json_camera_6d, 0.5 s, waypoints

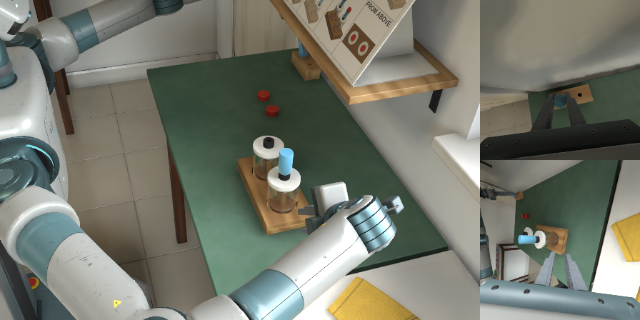R 129 116 1050, -20 8 98, 19 98 -4, 26. L 202 -357 1700, 32 67 67, 20 65 -74, 29. Base. Camera 1720, 1 -75 -66
{"right": {"position": [0.129, 0.116, 1.050], "rotation": [0.960, -0.177, 0.217, 0.191, 0.981, -0.044], "gripper": 0.026}, "left": {"position": [0.202, -0.357, 1.700], "rotation": [0.926, -0.369, -0.076, 0.198, 0.647, -0.736], "gripper": 0.029}, "base": [0.000, 0.000, 0.000]}

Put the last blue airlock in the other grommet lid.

{"right": {"position": [0.129, 0.116, 1.050], "rotation": [0.960, -0.177, 0.217, 0.191, 0.981, -0.044], "gripper": 0.026}, "left": {"position": [0.202, -0.369, 1.688], "rotation": [0.926, -0.369, -0.076, 0.198, 0.647, -0.736], "gripper": 0.001}, "base": [0.000, 0.000, 0.000]}
